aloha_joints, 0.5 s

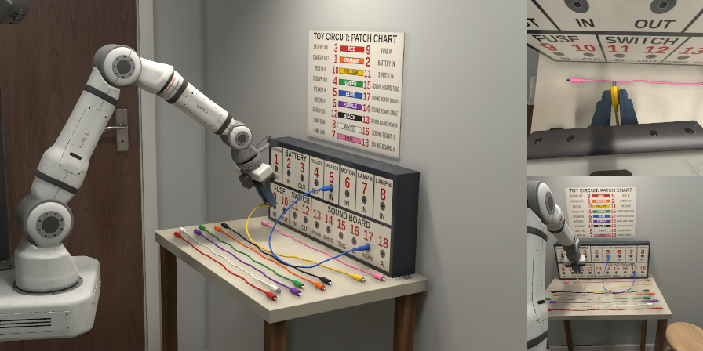R joints -21 23 104 7 24 -12, 632 237 99, 44 23 -87, 46 -89 0, 11. Torso joints 359. Base. Camera 327 -1771 592, 14 97 -20, 99 -14 1
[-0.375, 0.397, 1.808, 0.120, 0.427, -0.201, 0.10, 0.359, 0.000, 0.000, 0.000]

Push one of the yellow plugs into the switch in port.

[-0.393, 0.532, 1.710, -0.056, 0.382, 0.077, 0.00, 0.359, 0.000, 0.000, 0.000]
